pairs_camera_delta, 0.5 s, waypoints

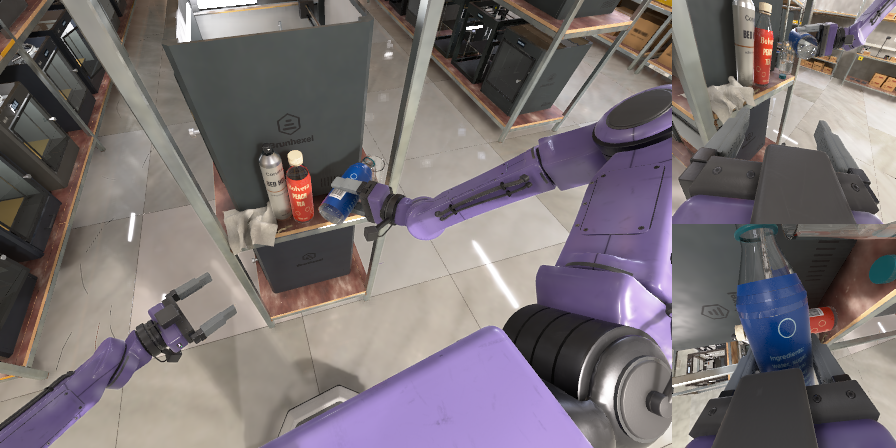R 16 -73 714, -80 -29 52, 28 59 76, 67. L -261 156 645, 72 -48 51, 69 59 -42, 94. Camera 700, 0 -58 -81

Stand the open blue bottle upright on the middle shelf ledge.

R: position x=+8 y=+13 z=+40 rotation rx=+21.5 ry=+11.0 rz=-7.9 grip=-6 | L: position x=+0 y=+0 z=+0
